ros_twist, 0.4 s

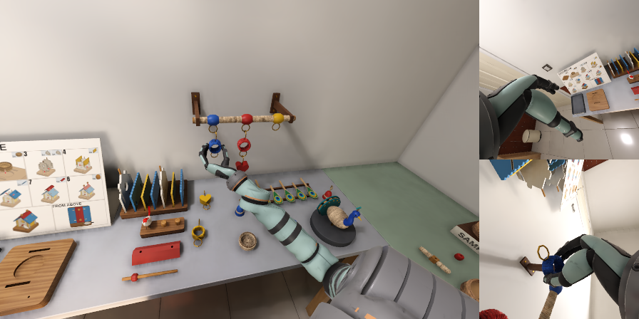R 531 -347 280, 78 -46 42, 49 87 4, 35, tips 13 13 105, 17 61 106, 3 61 105. L 392 200 634, 0 0 -100, -100 0 0, 81, tips 13 10 103, 18 -89 104, 3 -89 105. Base. Head -41 31. Camera 119 -60 601, 58 -57 -58, -66 -75 7

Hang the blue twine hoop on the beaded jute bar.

right_twist: {linear: {x: 0.003, y: -0.001, z: 0.000}, angular: {x: 0.00, y: 0.00, z: 0.01}}
right_gripper: {position: 0.032}
right_thumb: {thumb_x: 0.000, thumb_y: 0.000, thumb_z: 0.000}
right_index: {index_x: 0.000, index_y: 0.000, index_z: 0.000}
right_middle: {middle_x: 0.000, middle_y: 0.000, middle_z: 0.000}
left_twist: {linear: {x: 0.000, y: 0.000, z: 0.000}, angular: {x: 0.00, y: 0.00, z: 0.00}}
left_gripper: {position: 0.081}
left_thumb: {thumb_x: 0.000, thumb_y: 0.000, thumb_z: 0.000}
left_index: {index_x: 0.000, index_y: 0.000, index_z: 0.000}
left_middle: {middle_x: 0.000, middle_y: 0.000, middle_z: 0.000}
cmd_vel: {linear: {x: 0.000, y: 0.000}, angular: {z: 0.000}}
head: {pan: 0.00, tilt: 0.00}
